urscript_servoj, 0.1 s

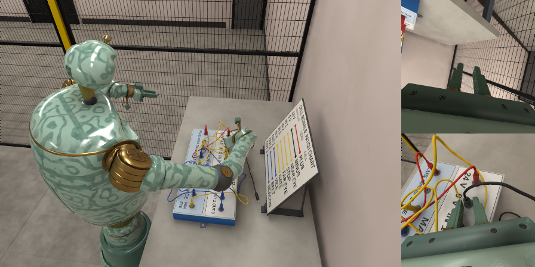R joints 61 18 -65 56 -102 62 -76, 594 -36 74, 17 69 -70, 97 -23 0, 21. L joints -29 46 24 131 -147 43 -1, 424 388 192, 89 -16 -42, 17 98 0, 22. Torso joints 408. Base. Camera -83 -785 1024, 42 62 -67, 81 -58 -2
servoj([1.0636, 0.3202, -1.1387, 0.9800, -1.7735, 1.0793, -1.3211]) # right
rq_move(206) # right
servoj([-0.5016, 0.8107, 0.4209, 2.2934, -2.5737, 0.7457, -0.0240]) # left
rq_move(205) # left
set_torso([0.408])
set_base([0.000, 0.000, 0.0000])

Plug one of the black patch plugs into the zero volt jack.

servoj([1.0626, 0.3208, -1.1395, 0.9822, -1.7746, 1.0783, -1.3187]) # right
servoj([-0.5020, 0.8105, 0.4208, 2.2921, -2.5723, 0.7443, -0.0247]) # left
set_base([0.000, 0.000, 0.0005])
